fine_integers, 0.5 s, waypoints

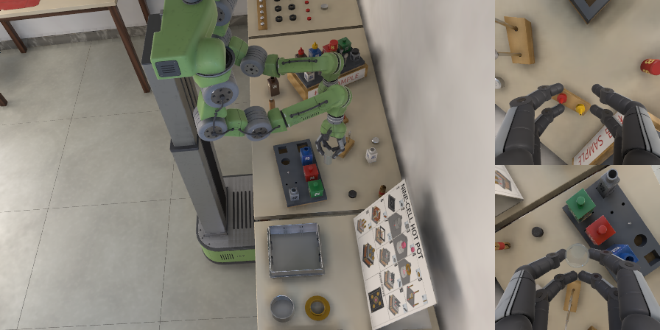R 448 -162 140, -11 -24 -96, -89 46 -1, 28, tips 18 -22 147, 18 22 146, -18 8 142, -18 -8 142. L 476 91 110, 0 0 -100, -81 59 0, 42, tips 18 29 147, 18 -29 147, -18 -29 147, -18 29 147. Base. Camera 268 -1223 1612, -8 57 -82, 99 -2 -11
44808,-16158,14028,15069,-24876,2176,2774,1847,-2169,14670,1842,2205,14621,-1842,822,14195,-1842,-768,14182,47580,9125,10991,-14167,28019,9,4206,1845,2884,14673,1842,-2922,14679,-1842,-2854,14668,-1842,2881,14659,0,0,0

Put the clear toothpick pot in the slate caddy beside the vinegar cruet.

34268,-13912,14805,5143,-28213,714,1289,1847,-1061,14326,1842,597,14119,-1842,814,14177,-1842,-735,14164,47582,9116,11003,-14165,28015,16,4232,1845,2882,14678,1842,-2987,14673,-1842,-2815,14673,-1842,2847,14689,-18,-9,1
